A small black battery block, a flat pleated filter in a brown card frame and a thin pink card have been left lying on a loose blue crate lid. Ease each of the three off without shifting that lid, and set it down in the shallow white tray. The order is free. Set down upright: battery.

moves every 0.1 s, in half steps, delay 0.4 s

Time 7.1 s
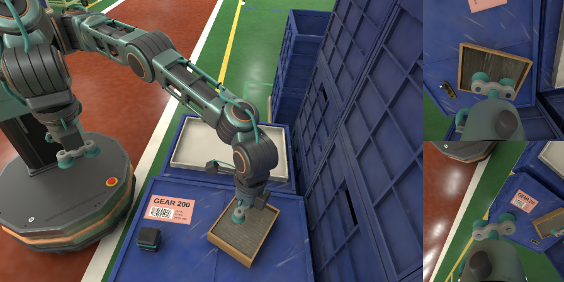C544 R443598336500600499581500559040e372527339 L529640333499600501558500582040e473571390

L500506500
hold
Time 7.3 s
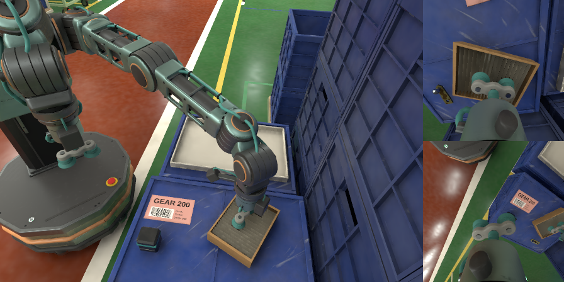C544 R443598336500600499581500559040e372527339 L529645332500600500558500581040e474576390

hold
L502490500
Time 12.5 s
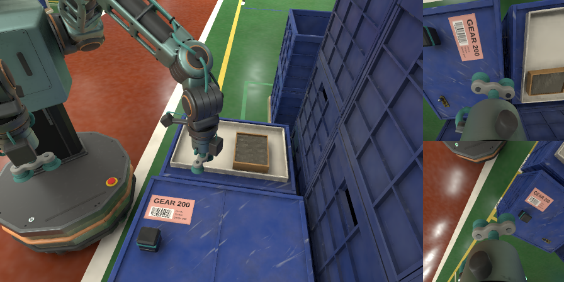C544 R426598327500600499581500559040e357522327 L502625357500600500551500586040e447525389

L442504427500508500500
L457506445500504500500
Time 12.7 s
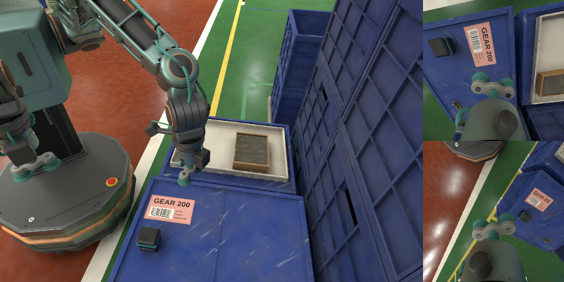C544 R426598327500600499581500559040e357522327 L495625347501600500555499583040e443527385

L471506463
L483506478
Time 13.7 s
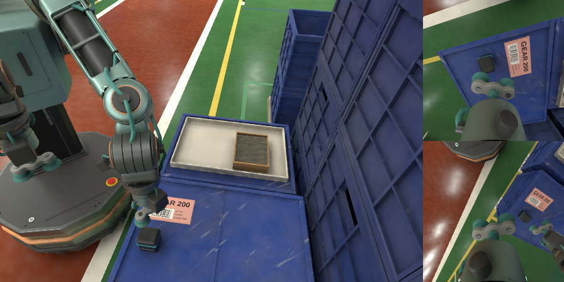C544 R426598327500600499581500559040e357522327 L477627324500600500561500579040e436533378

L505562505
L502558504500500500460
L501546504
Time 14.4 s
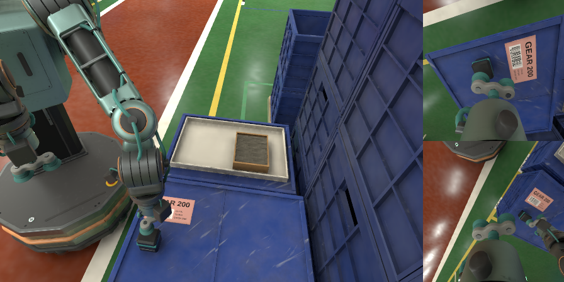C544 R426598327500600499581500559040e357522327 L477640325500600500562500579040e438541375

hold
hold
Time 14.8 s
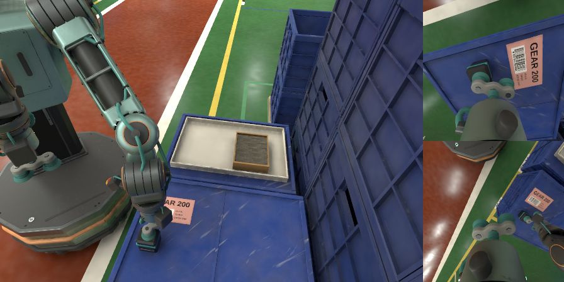C544 R426598327500600499581500559040e357522327 L477644325499600500562501579000e439543374

L506454531
L512446561505500495500
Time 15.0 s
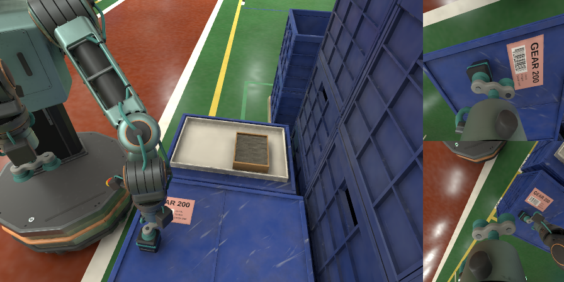C544 R426598327500600499581500559040e357522327 L477644325499600499562502579000e439542375

L519456586
L523474604507502495500e490446532
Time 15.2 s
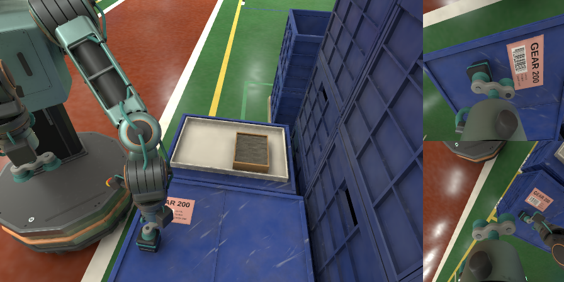C544 R427598327500600500581500559040e357522327 L477642325498600498562503579000e439540375

L524488612e496456529
L524494612506502497500e495466523
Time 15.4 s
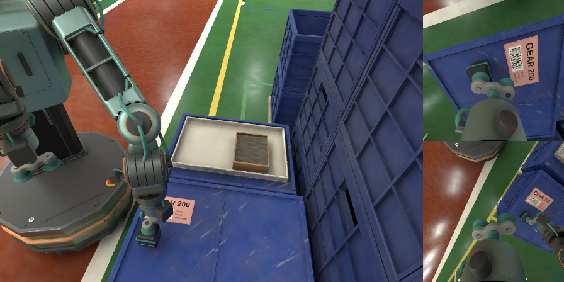C544 R426598327500600500581500559040e357522327 L478637329498600498562503579000e438534378

L525498614506502497500
L525500614
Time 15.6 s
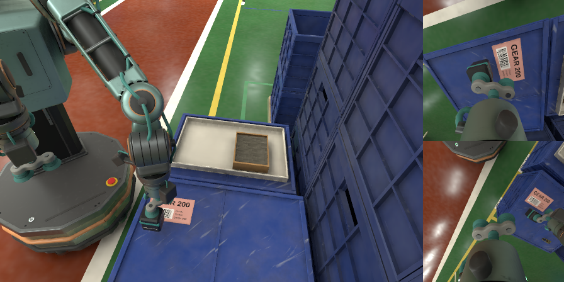C544 R426598327500600500581500559040e357522327 L480634336499600498562503579000e437531380

L524500612505502495500
L524500612
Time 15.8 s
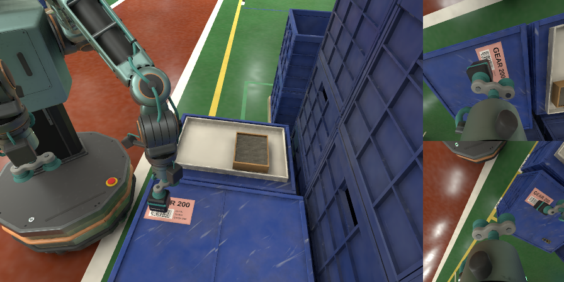C544 R426598327500600500581500559040e357522327 L483632351499600498562502578000e438524385

L524500612505502495500
L524504612
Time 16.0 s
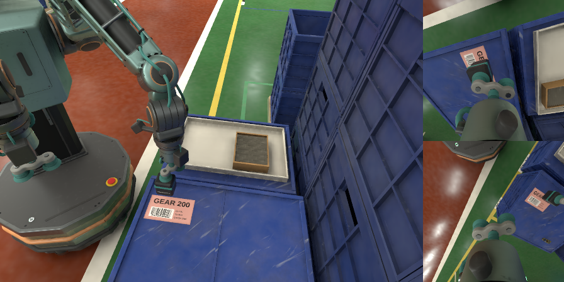C544 R426598327500600500581500559040e357522327 L485632360499600498563502578000e438522387

L524514610508502497500
L523528604
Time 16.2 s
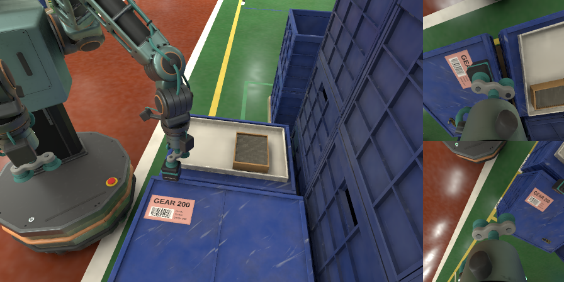C544 R426598327500600500581500559040e357522327 L487632372499600498563502578000e440520390

L520552592505502495500
L516574577e560554496
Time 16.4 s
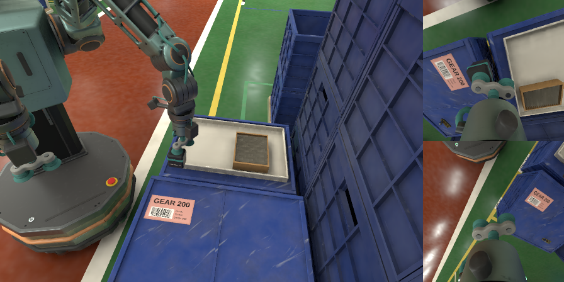C544 R426598327500600500581500559040e357522327 L489632384499600498564502577000e443518393

L511584551e557568487
L505580526e544570482
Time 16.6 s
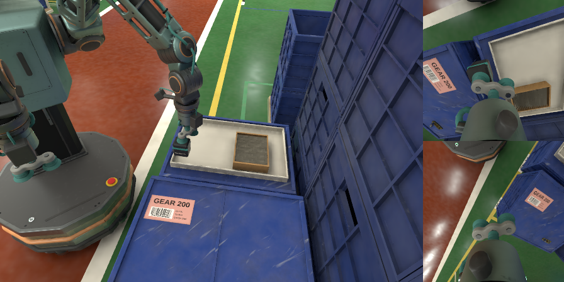C544 R426598327500600499581500559040e357522327 L492633396499600498564502577000e447517397

L501560510e526554481
L500538502e512538484
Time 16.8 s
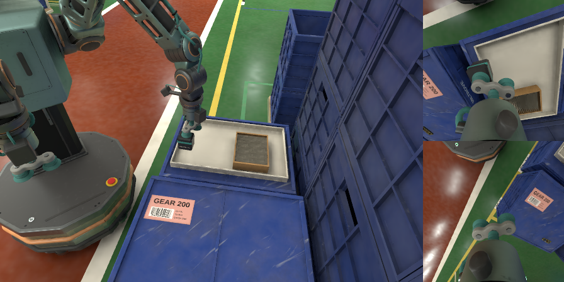C544 R426598327500600499581500559040e357522327 L494639406499600498565502576000e454520399

L500522500e502524486
L500512500e496516486
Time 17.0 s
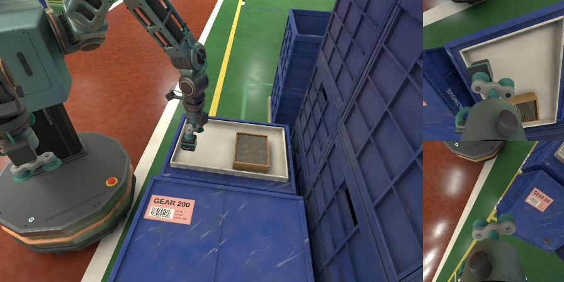C544 R426598327500600499581500559040e357522327 L495648412499600498565502576000e461527399

L500508500e494512487
Le494510487
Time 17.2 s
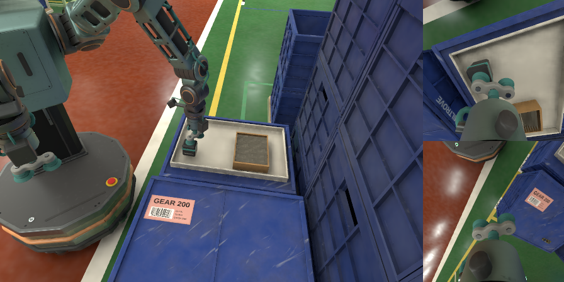C544 R427598327500600499581500559040e357522327 L496656413499600499565501576000e466534398

hold
hold
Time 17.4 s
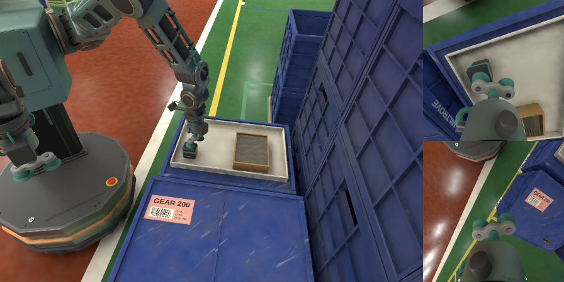C544 R426598327500600499581500559040e357522327 L495657413499600499565502576000e467535398

L500508500504500498530
hold
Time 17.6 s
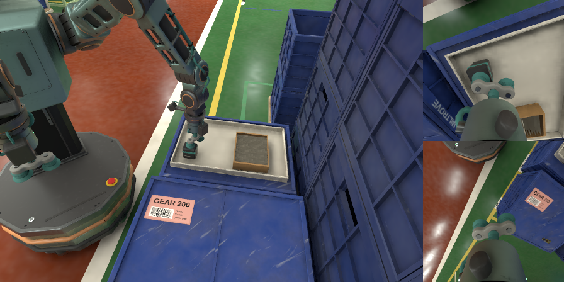C544 R426598327500600499581500559040e357522327 L495657413499600498565502576000e467535397

hold
hold
hold
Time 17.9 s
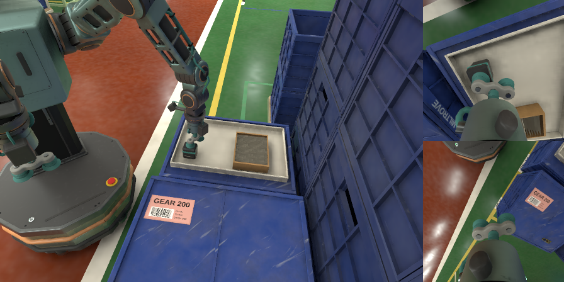C544 R426598327500600499581500559040e357522327 L495658413499600498565502576000e467535397

hold
L500490500
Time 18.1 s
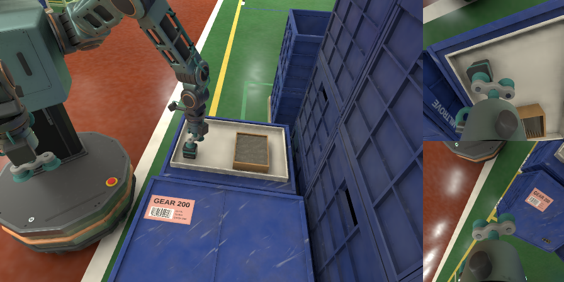C544 R426598327500600499581500559040e357522327 L495658413499600498565502576040e467535398

L500476500
L499452494500502500500
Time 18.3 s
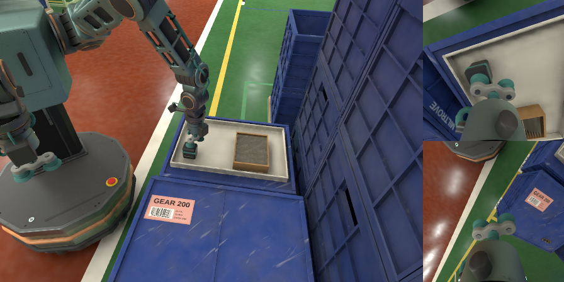C544 R427598327500600499581500559040e357522327 L496659413500600499565501576040e467536397

L496426484500508500500
L492416467500514500500e437440496
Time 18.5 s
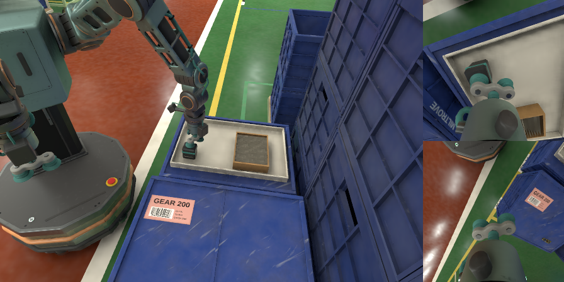C544 R426598327500600499581500559040e357522327 L495658413500600500565500576040e466536396

L489422445500516500500
L484440423502518500500
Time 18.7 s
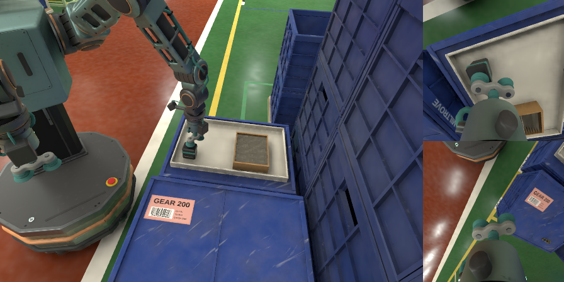C544 R427598327500600499581500559040e357522327 L496655413500600500565500576040e465534397

L482458410500520500500
L481476402500522500500
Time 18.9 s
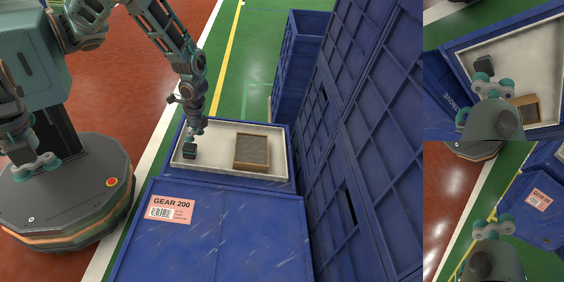C544 R426598327500600499581500559040e357522327 L495646411500600500568500573040e461528398

L479490400500522502500
L479498398500522502500
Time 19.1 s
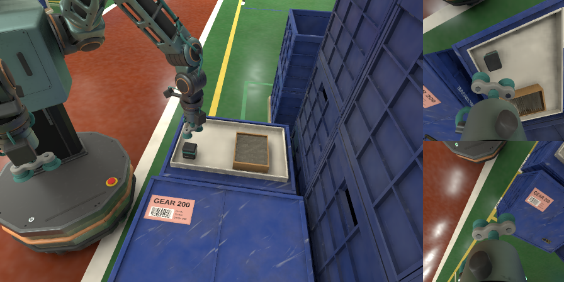C544 R426598327500600499581500559040e357522327 L494639404500600500572500569040e453522396

L479500398498522500500
L479500398498522500500
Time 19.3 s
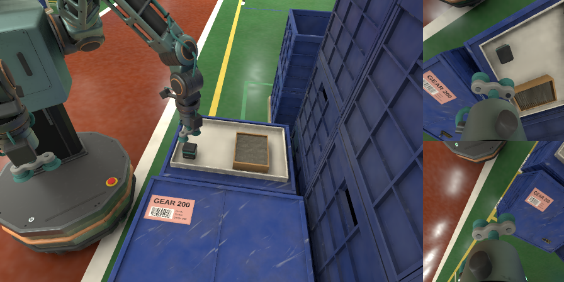C544 R426598327500600499581500559040e357522327 L492635394500600500577500563040e446520394

L479500398500520500500
L479500402500516500500e496514486
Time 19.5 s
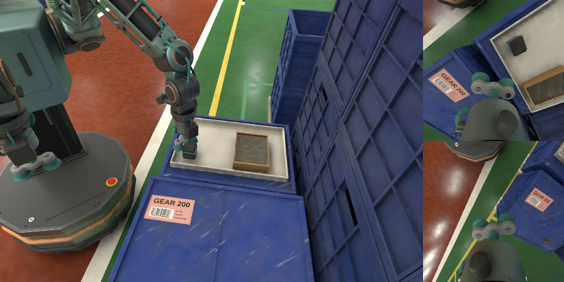C544 R426598327500600499581500559040e357522327 L490634383500600501582500557040e442520391

L482502408498514500500
L486504423498510500500
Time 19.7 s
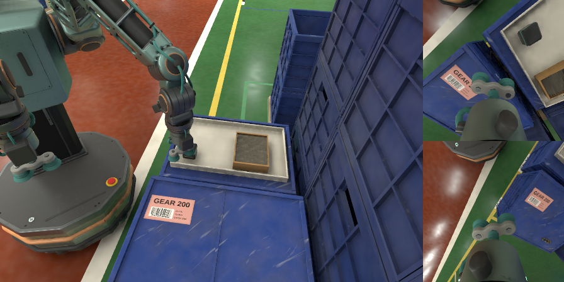C544 R426598327500600499581500559040e357522327 L488634372500600500587500550040e439522388

L489506445
L491506465
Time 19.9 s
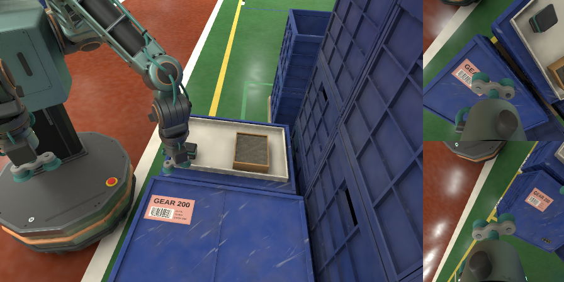C544 R426598327500600499581500559040e357522327 L485634361500600501590500543040e437524385

L495504480
L499504490
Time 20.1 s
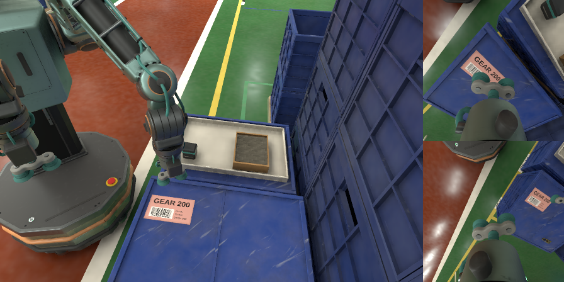C544 R426598327500600499581500559040e357522327 L484634352500600500592500539040e438526384

L499502496
hold
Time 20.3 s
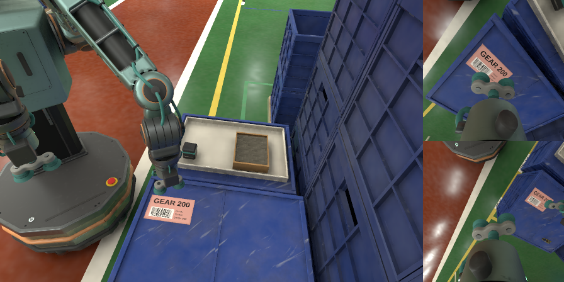C544 R426598327500600499581500559040e357522327 L483635346500600501593500538040e438529381

L500500500
hold
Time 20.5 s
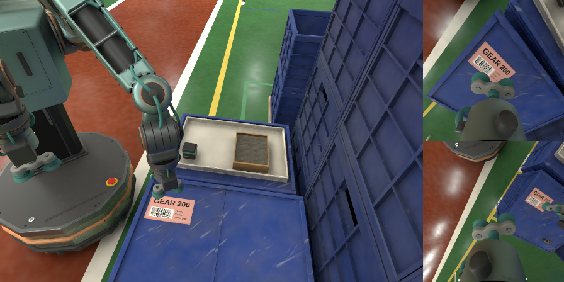C544 R426598327500600499581500559040e357522327 L482636345500600501593500538040e438529381

hold
L500532500
L498564500
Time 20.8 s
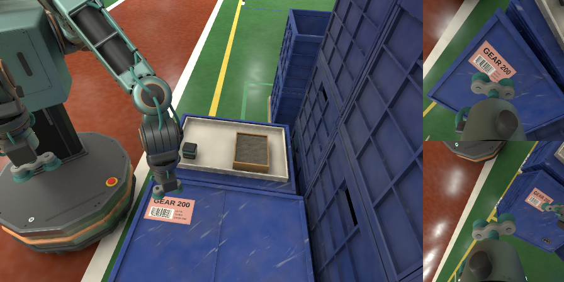C544 R426598327500600499581500559040e357522327 L482636344500600500593500538040e438530381

L498578500
L500570502
L500552502
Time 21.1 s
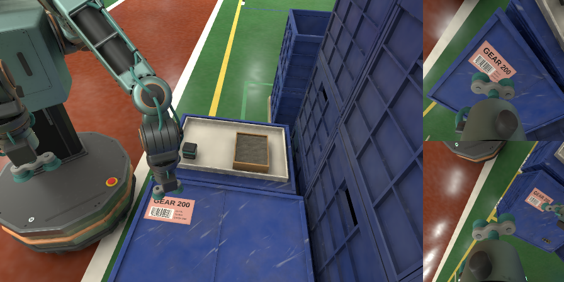C544 R426598327500600499581500559040e357522327 L482637344500600500593500538040e438530381

L498536500498500498460
L498524500
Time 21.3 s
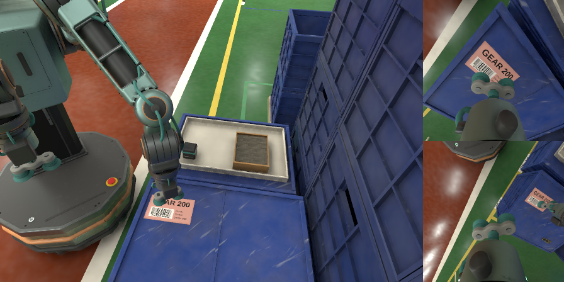C544 R426598327500600499581500559040e357522327 L482645344499600501593500538040e439534379

L500514500
L500506500
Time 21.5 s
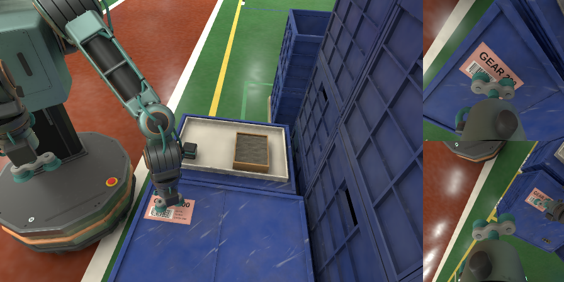C544 R426598327500600499581500559040e357522327 L482652345500600501593500538040e441539377

L500502500
hold
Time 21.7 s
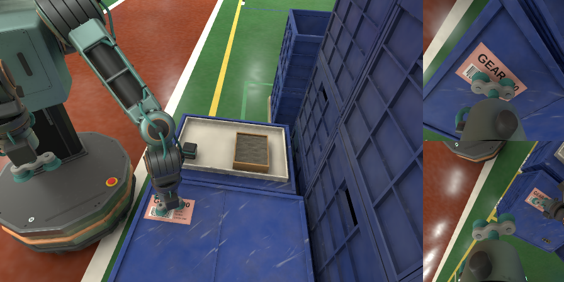C544 R426598327500600499581500559040e357522327 L482655345500600500593500538040e442542376

hold
hold
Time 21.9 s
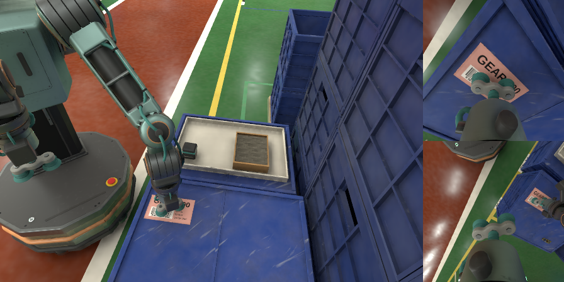C544 R426598327500600499581500559040e357522327 L482656344500600500593500538000e442543375

hold
L500486500
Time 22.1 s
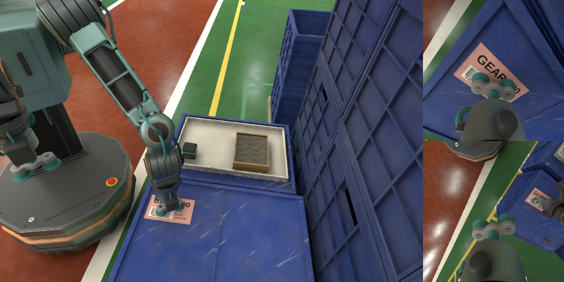C544 R426598327500600499581500559040e357522327 L482656344500600500593500538000e442543375

L501470506
L508450527
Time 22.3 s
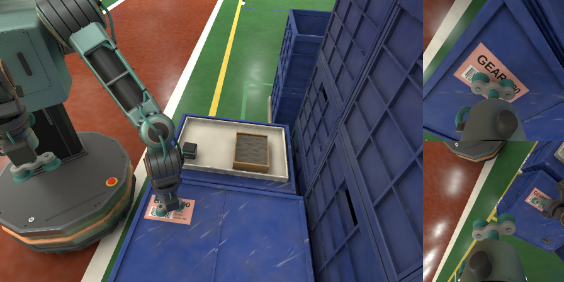C544 R426598327500600499581500559040e357522327 L482656344500600500593500538000e442543375

L515442553
L520454580
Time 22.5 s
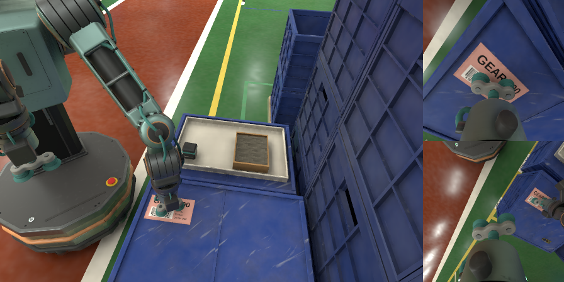C544 R426598327500600499581500559040e357522327 L482656344500600500593500538000e442543375

L525476600
L528492609
